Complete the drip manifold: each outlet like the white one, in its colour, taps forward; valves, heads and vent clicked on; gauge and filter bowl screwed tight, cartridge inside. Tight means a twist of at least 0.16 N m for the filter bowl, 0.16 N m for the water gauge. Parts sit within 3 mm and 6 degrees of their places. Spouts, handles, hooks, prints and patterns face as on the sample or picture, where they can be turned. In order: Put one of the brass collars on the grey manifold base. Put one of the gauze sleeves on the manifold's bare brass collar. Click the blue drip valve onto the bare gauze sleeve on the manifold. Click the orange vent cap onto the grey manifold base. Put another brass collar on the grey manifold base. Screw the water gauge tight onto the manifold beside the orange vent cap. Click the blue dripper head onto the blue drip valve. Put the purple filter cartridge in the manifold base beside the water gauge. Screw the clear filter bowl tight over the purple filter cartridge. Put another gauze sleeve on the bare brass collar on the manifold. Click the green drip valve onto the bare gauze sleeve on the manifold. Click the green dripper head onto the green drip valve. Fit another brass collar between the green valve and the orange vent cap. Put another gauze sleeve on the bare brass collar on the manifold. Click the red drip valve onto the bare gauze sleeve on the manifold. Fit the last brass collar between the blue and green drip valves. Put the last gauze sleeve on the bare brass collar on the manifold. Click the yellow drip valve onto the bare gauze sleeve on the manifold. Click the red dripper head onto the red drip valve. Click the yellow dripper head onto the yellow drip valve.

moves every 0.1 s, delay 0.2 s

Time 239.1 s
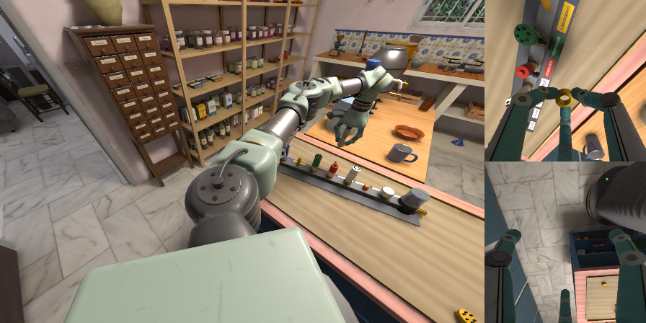C544 R612578162500600500475500597142t500418647i571541647m429541647e572541109 L596603396499600500459499591023t500519646i517490645m482490646e532547365 E575543

E379510
E390509
E418507
hold
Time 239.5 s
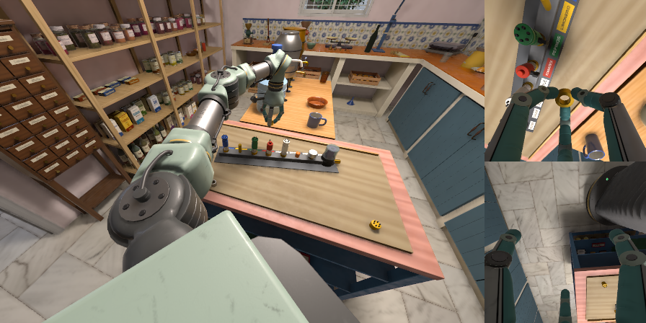C547 R631577223500600500433500575142t500418647i571541647m429541647e620540156 L509602423499600500422499563023t500519646i517490646m482490646e468546366 E548546

hold
hold
hold
hold
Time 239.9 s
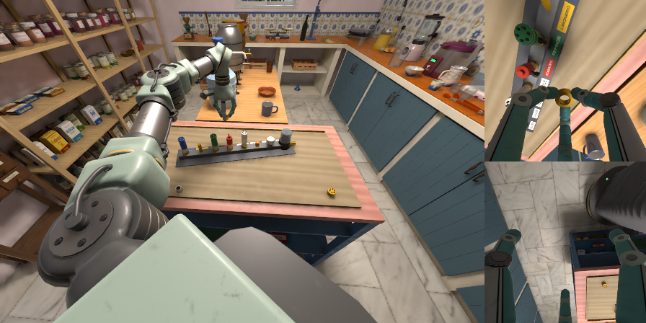C547 R631577244500600500422500563142t500418647i571541647m429541647e631540177 L478602422499600500413499549023t500519646i517490646m482490646e446546359 E539546

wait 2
L500496498
L499494497
L493495492
L484497484500501500500
L472498474500502500500
